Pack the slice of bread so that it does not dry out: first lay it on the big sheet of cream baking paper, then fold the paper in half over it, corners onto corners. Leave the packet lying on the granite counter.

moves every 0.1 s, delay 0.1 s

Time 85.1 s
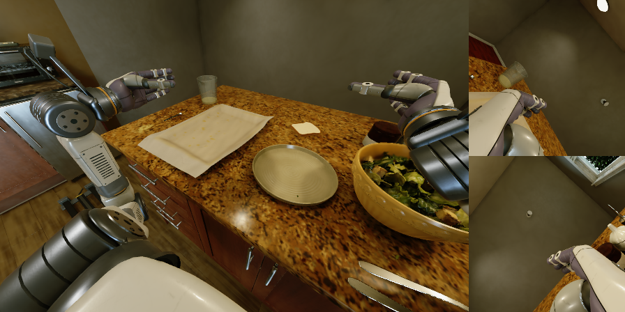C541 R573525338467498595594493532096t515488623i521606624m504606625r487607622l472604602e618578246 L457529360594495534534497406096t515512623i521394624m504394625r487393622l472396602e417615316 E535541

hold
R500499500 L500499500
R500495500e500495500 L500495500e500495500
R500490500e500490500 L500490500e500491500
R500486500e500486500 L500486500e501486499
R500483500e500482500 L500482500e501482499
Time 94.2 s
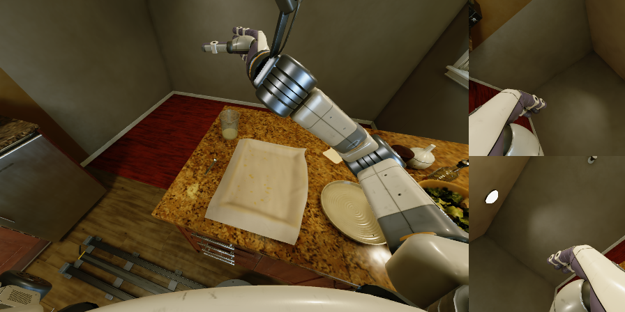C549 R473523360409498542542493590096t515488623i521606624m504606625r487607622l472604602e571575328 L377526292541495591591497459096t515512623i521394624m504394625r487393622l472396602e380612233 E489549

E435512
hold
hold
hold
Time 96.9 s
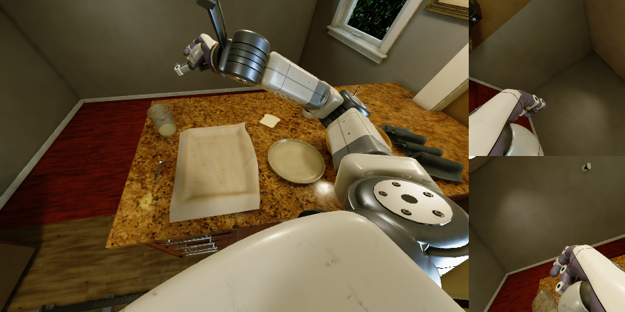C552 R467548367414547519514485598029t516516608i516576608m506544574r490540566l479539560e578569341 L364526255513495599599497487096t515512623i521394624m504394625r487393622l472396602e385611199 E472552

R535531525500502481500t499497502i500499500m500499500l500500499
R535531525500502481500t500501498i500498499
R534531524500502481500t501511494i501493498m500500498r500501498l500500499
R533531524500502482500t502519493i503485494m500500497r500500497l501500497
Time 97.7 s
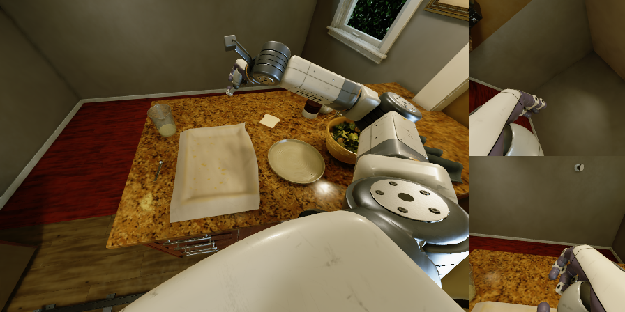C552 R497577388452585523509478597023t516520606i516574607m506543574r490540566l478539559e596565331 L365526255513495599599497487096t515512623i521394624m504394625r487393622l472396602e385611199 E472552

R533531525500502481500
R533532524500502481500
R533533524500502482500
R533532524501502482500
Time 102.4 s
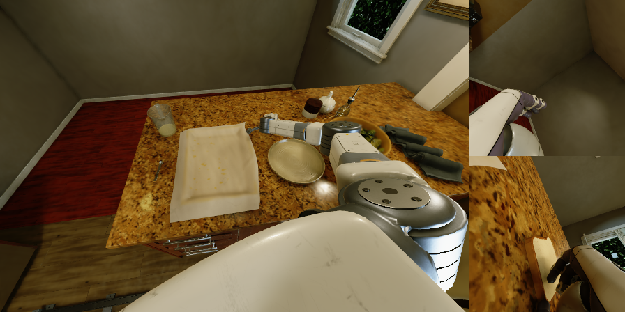C552 R556661430548584525493476597013t517526606i518564608m506543574r490540566l479539559e578588334 L364526255513495599599497487096t515512623i521394624m504394625r487393622l472396602e385611199 E472552

Rt501503500i501495500
Rt501504500i501495500
Ri501495500
Rt500504500i500495500
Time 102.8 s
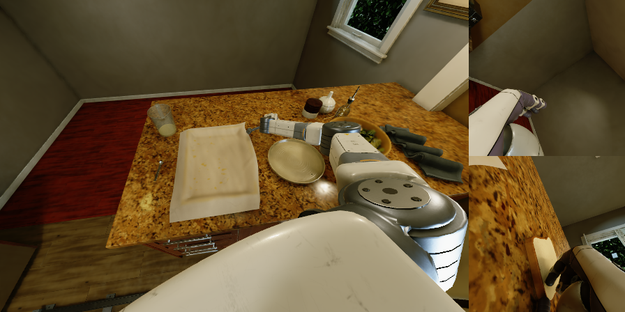C552 R556661430548584525493475597006t518530606i519559608m506543574r490540566l479539559e578588334 L364526255513495599599497487096t515512623i521394624m504394625r487393622l472396602e385611199 E472552

Ri500495500
Rt500498500i500495500
Ri501494499
Rt500498500i501494499
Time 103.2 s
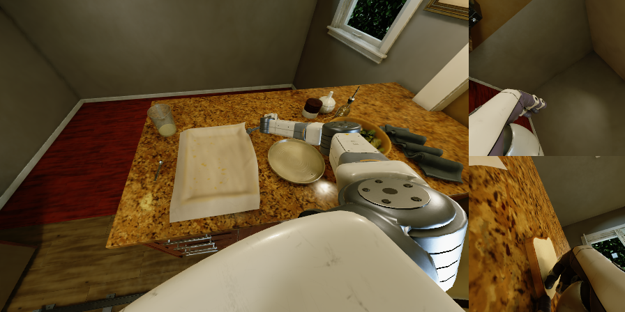C552 R556661430548584525493475597004t517530607i519554609m506543574r490540566l479539559e578588334 L364526255513495599599497487096t515512623i521394624m504394625r487393622l472396602e385611199 E472552

Ri501494498
Ri501495498
Rt500503499i500498498
Rt500504499i500498499m500500497r500501498l500500498
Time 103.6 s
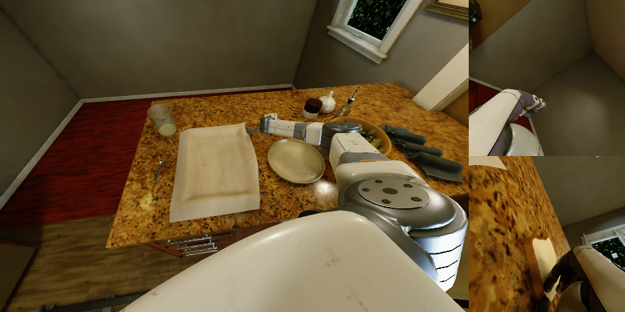C552 R556661430548584525493476597002t517530607i519550608m506543574r490540566l479539559e578588334 L364526255513495599599497487096t515512623i521394624m504394625r487393622l472396602e385611199 E472552

Ri500498499r500500497
Rm500500497r500500497l501500497
Rt500502499m500500497r500500497l501501498
R500501500i500497498l501501498
Rm500500498r500501498
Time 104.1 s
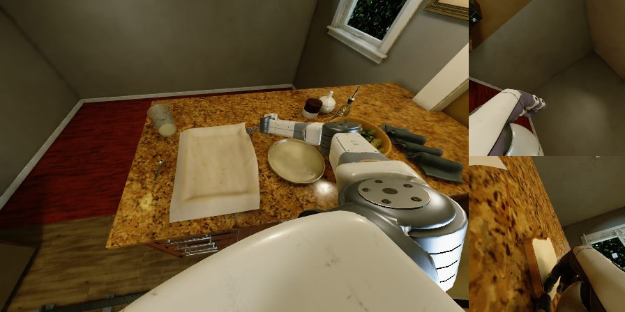C552 R556661430548584525493476597000t517533606i519550607m506543569r490540562l479540556e578588334 L364526255513495599599497487096t515512623i521394624m504394625r487393622l472396602e385611199 E472552

R500501500l500500499
R500501500t500501500
hold
R500501500
Rt500502499
hold
R500501500
Ri501497498
hold
R500501500
hold
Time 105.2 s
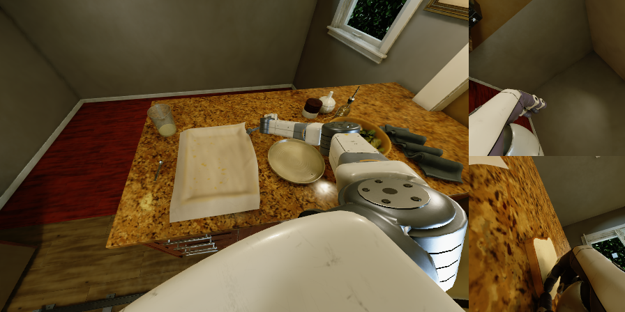C552 R556661430548584525493475597000t517535606i520550607m506543569r490541561l479540555e578588334 L364526255513495599599497487096t515512623i521394624m504394625r487393622l472396602e385611199 E472552

hold
R500496500
R500491500
R501487501
R501486500
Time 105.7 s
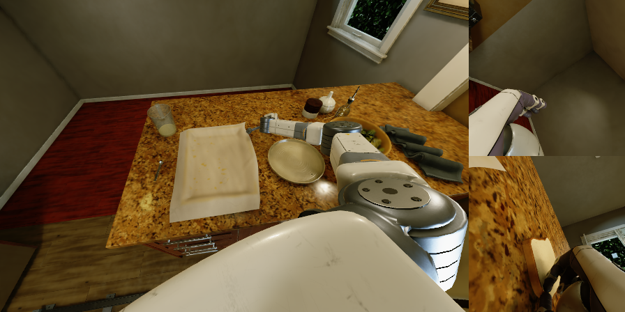C552 R556659430548584525493476597000t517535606i520550607m506543569r490541561l479540555e580587334 L364526255513495599599497487096t515512623i521394624m504394625r487393622l472396602e385611199 E472552

R500482499
R500477498e510486501
R500469497
R501462496
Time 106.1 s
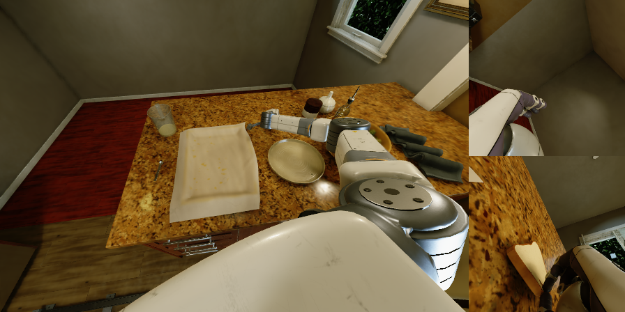C552 R556651429548584525493475597000t517535606i520550607m506543569r490541561l479540555e584582334 L364526255513495599599497487096t515512623i521394624m504394625r487393622l472396602e385611199 E472552

R501459496
R500458496
R500459496
R500460496
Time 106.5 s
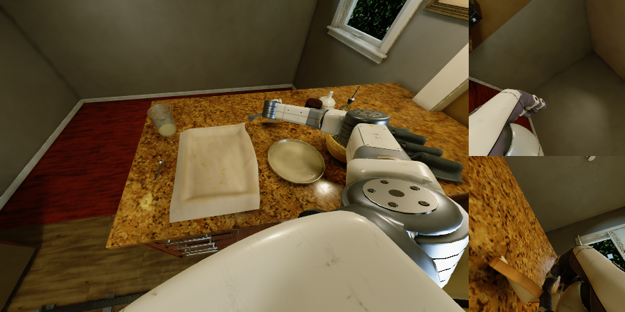C552 R556633428548584525492475597000t517535606i520550607m506543569r490541561l479540555e590575333 L364526255513495599599497487096t515512623i521394624m504394625r487393622l472396602e385611199 E472552

R500466497
R500473498
R501485499e504490500
Re501494501
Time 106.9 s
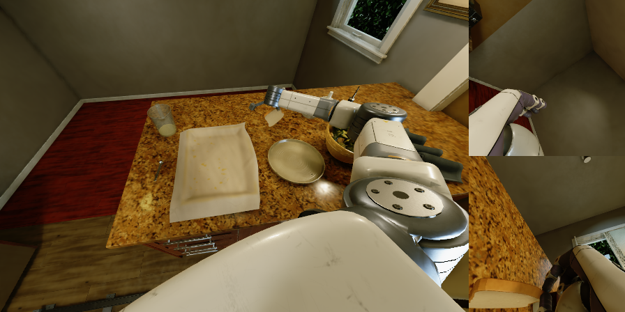C552 R556620426548584525492475597000t517535606i520549607m506543569r490541561l479540555e593570332 L364526255513495599599497487096t515512623i521394624m504394625r487393622l472396602e385611199 E472552

hold
R500501500
hold
hold
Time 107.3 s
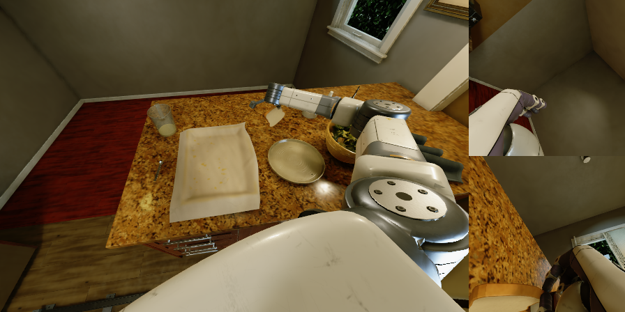C552 R556620426548584525493476597000t517535606i520549607m506543569r490541561l479540555e593570332 L364525255513495599599497487096t515512623i521394624m504394625r487393622l472396602e385611199 E472552

hold
hold
hold
hold
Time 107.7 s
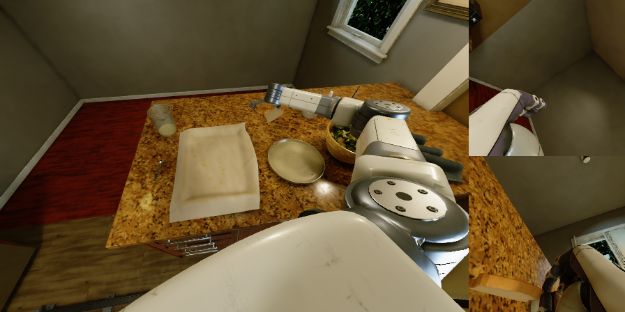C552 R556620426548584525493475597000t517535606i520549607m506543569r490541561l479540555e593570332 L364525255513495599599497487096t515512623i521394624m504394625r487393622l472396602e385611199 E472552

hold
hold
hold
hold
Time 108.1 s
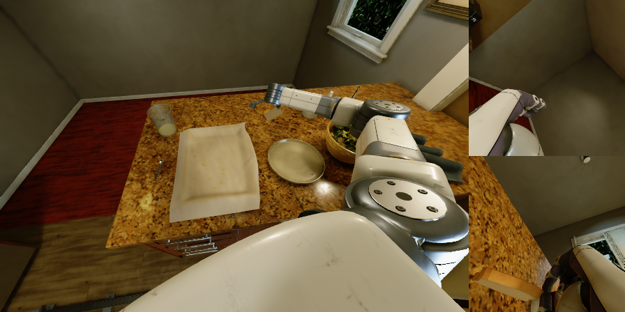C552 R556620426548584525493475597000t517535606i520549607m506543569r490541561l479540555e593570332 L364525255513495599599497487096t515512623i521394624m504394625r487393622l472396602e385611199 E472552

hold
hold
hold
hold
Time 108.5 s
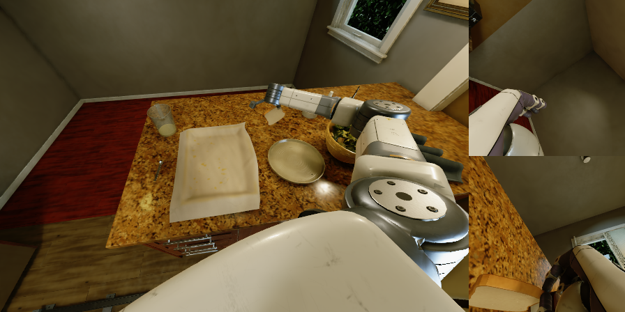C552 R556620426548584525493475597000t517535606i520549607m506543569r490541561l479540555e593570332 L364525255513495599599497487096t515512623i521394624m504394625r487393622l472396602e385611199 E472552

hold
hold
hold
hold
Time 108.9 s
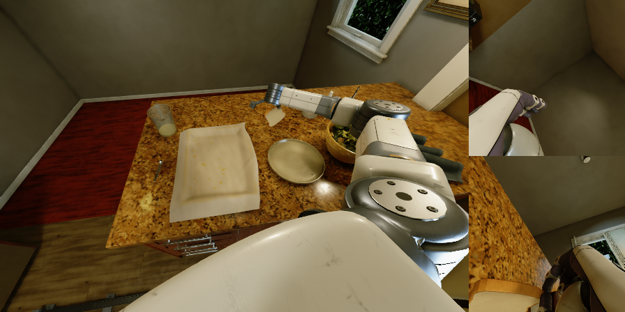C552 R556620426548584525493475597000t517535606i520549607m506543569r490541561l479540555e593570332 L364525255513495599599497487096t515512623i521394624m504394625r487393622l472396602e385611199 E472552

hold
hold
hold
hold
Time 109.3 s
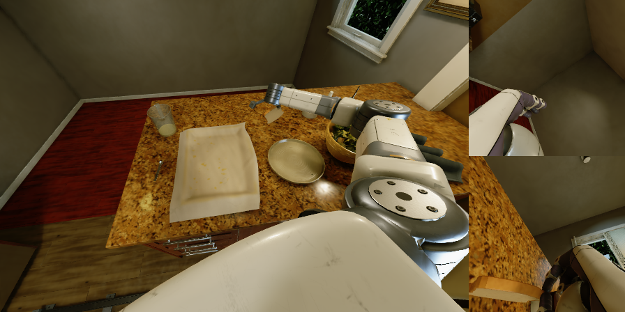C552 R556620426548584525493475597000t517535606i520549607m506543569r490541561l479540555e593570332 L364525255513495599599497487096t515512623i521394624m504394625r487393622l472396602e385611199 E472552

hold
hold
hold
hold
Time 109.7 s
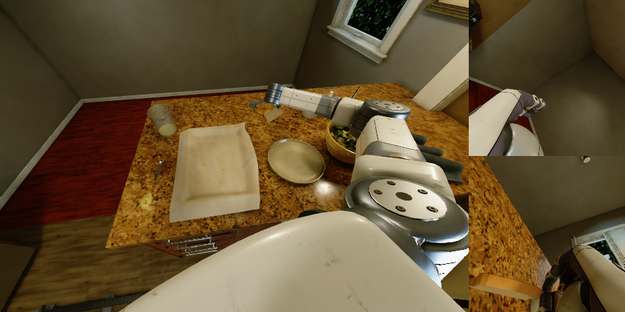C552 R556620426548584525493475597000t517535606i520549607m506543569r490541561l479540555e593570332 L364525255513495599599497487096t515512623i521394624m504394625r487393622l472396602e385611199 E472552

hold
hold
hold
hold
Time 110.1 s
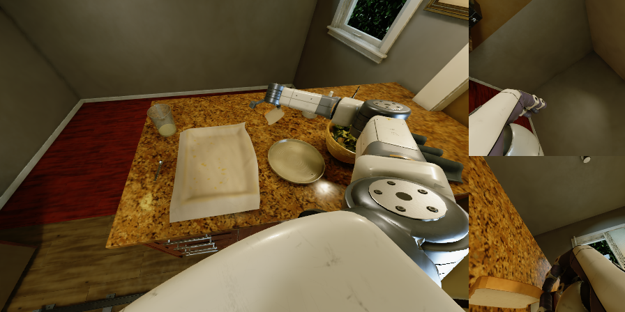C552 R556620426548584525493475597000t517535606i520549607m506543569r490541561l479540555e593570332 L364525255513495599599497487096t515512623i521394624m504394625r487393622l472396602e385611199 E472552

hold
hold
hold
hold
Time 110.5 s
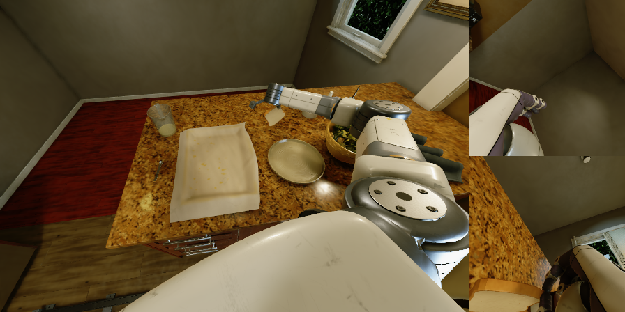C552 R556620426548584525493475597000t517535606i520549607m506543569r490541561l479540555e593570332 L364525255513495599599497487096t515512623i521394624m504394625r487393622l472396602e385611199 E472552

hold
hold
hold
hold
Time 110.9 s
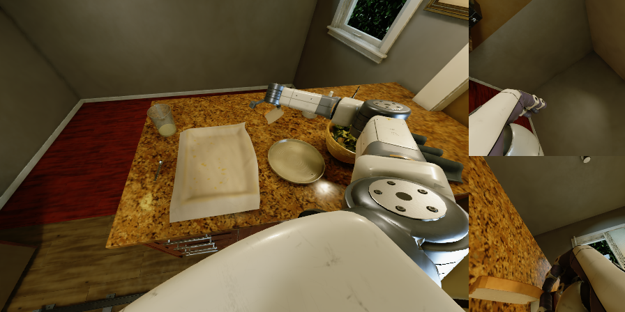C552 R556620426548584525493475597000t517535606i520549607m506543569r490541561l479540555e593570332 L364525255513495599599497487096t515512623i521394624m504394625r487393622l472396602e385611199 E472552

hold
hold
hold
hold
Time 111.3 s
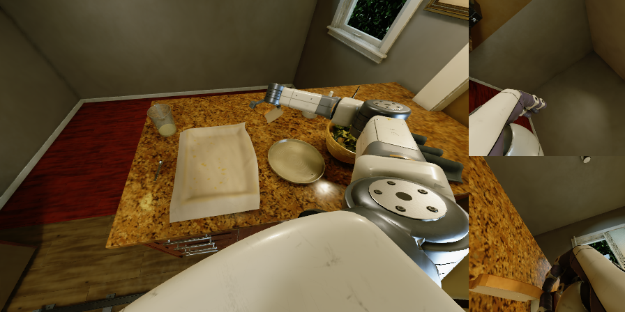C552 R556620426548584525493475597000t517535606i520549607m506543569r490541561l479540555e593570332 L364525255513495599599497487096t515512623i521394624m504394625r487393622l472396602e385611199 E472552

hold
hold
hold
hold
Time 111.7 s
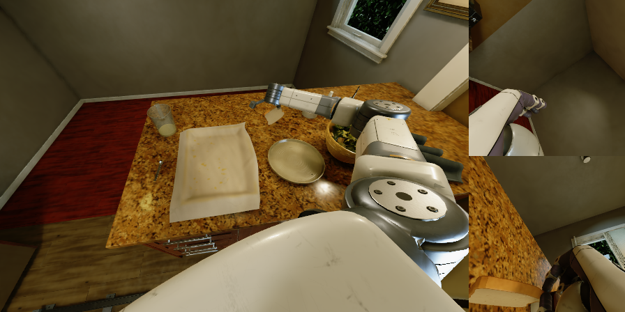C552 R556620426548584525493475597000t517535606i520549607m506543569r490541561l479540555e593570332 L364525255513495599599497487096t515512623i521394624m504394625r487393622l472396602e385611199 E472552

hold
hold
hold
hold
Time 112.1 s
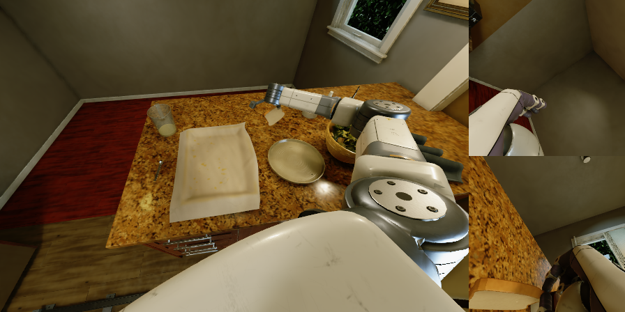C552 R556620426548584525493475597000t517535606i520549607m506543569r490541561l479540555e593570332 L364525255513495599599497487096t515512623i521394624m504394625r487393622l472396602e385611199 E472552

hold
hold
hold
hold
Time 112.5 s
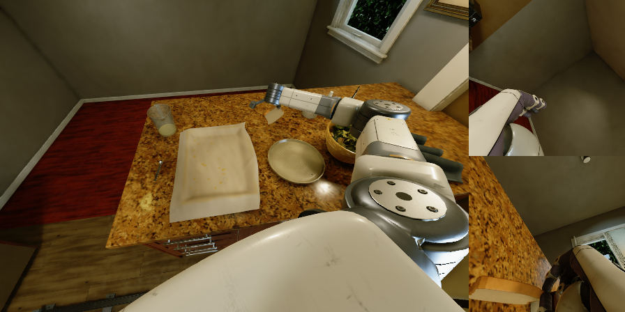C552 R556620426548584525493475597000t517535606i520549607m506543569r490541561l479540555e593570332 L364525255513495599599497487096t515512623i521394624m504394625r487393622l472396602e385611199 E472552

hold
hold
hold
hold
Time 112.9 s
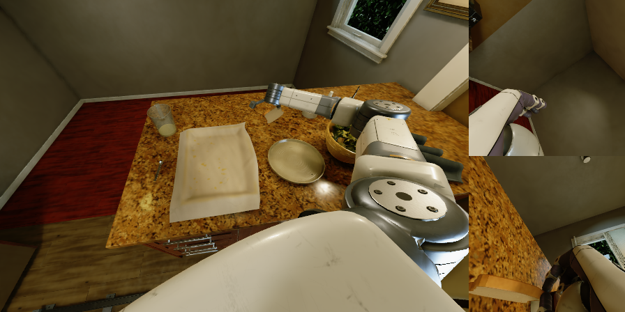C552 R556620426548584525493475597000t517535606i520549607m506543569r490541561l479540555e593570332 L364525255513495599599497487096t515512623i521394624m504394625r487393622l472396602e385611199 E472552

hold
hold
hold
hold
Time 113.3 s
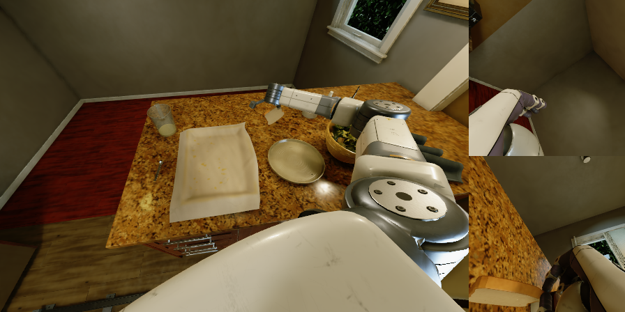C552 R556620426548584525493475597000t517535606i520549607m506543569r490541561l479540555e593570332 L364525255513495599599497487096t515512623i521394624m504394625r487393622l472396602e385611199 E472552

hold
hold
hold
hold
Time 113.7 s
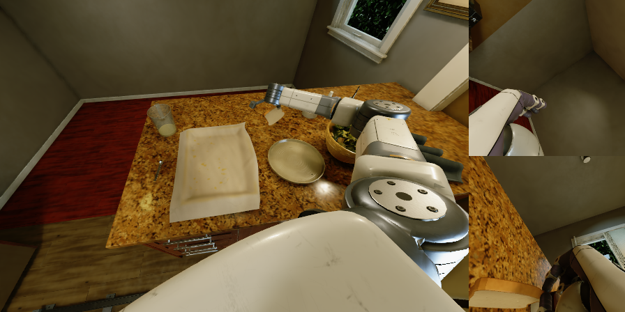C552 R556620426548584525493475597000t517535606i520549607m506543569r490541561l479540555e593570332 L364525255513495599599497487096t515512623i521394624m504394625r487393622l472396602e385611199 E472552

hold
hold
hold
hold
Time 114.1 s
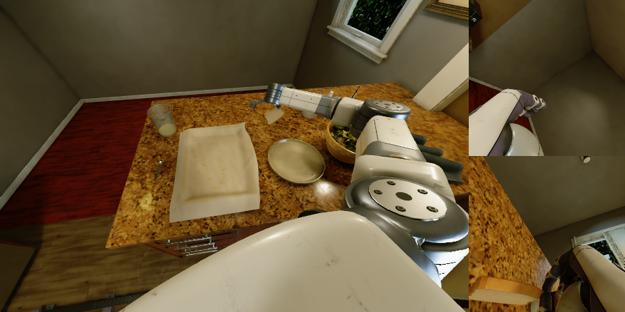C552 R556620426548584525493475597000t517535606i520549607m506543569r490541561l479540555e593570332 L364525255513495599599497487096t515512623i521394624m504394625r487393622l472396602e385611199 E472552

hold
hold
hold
hold
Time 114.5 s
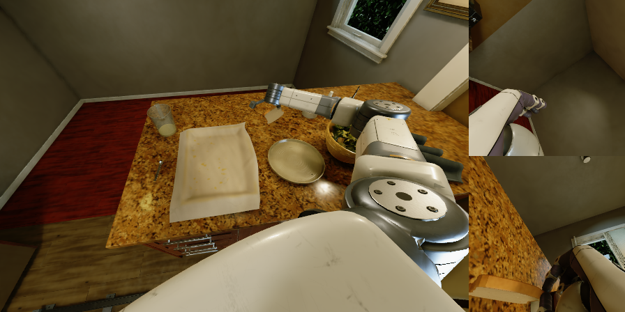C552 R556620426548584525493475597000t517535606i520549607m506543569r490541561l479540555e593570332 L364525255513495599599497487096t515512623i521394624m504394625r487393622l472396602e385611199 E472552

hold
hold
hold
hold
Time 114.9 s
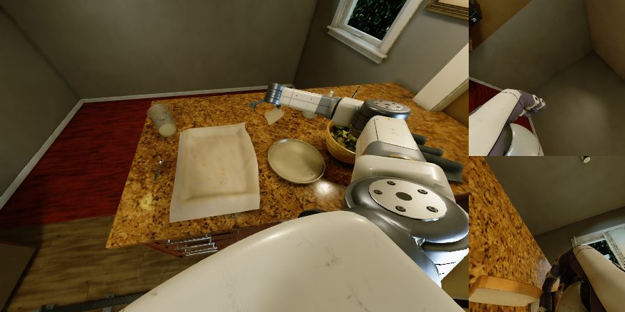C552 R556620426548584525493475597000t517535606i520549607m506543569r490541561l479540555e593570332 L364525255513495599599497487096t515512623i521394624m504394625r487393622l472396602e385611199 E472552

hold
hold
hold
hold
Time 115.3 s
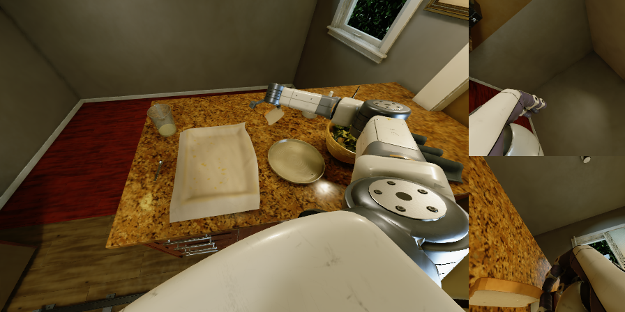C552 R556620426548584525493475597000t517535606i520549607m506543569r490541561l479540555e593570332 L364525255513495599599497487096t515512623i521394624m504394625r487393622l472396602e385611199 E472552

hold
hold
hold
hold
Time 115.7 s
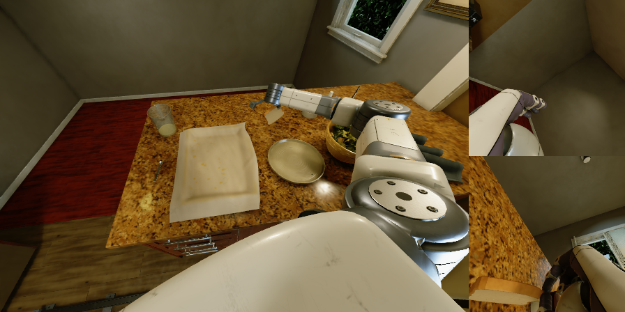C552 R556620426548584525493475597000t517535606i520549607m506543569r490541561l479540555e593570332 L364525255513495599599497487096t515512623i521394624m504394625r487393622l472396602e385611199 E472552

hold
hold
hold
hold
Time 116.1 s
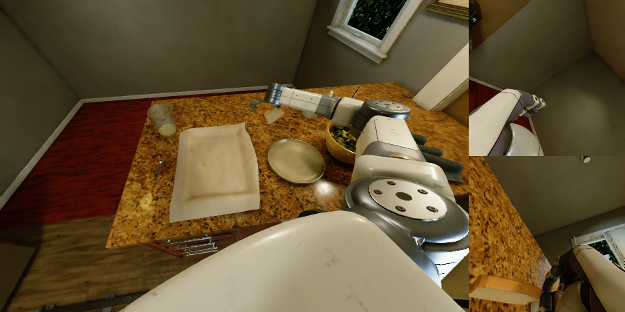C552 R556620426548584525493475597000t517535606i520549607m506543569r490541561l479540555e593570332 L364525255513495599599497487096t515512623i521394624m504394625r487393622l472396602e385611199 E472552

hold
hold
hold
hold
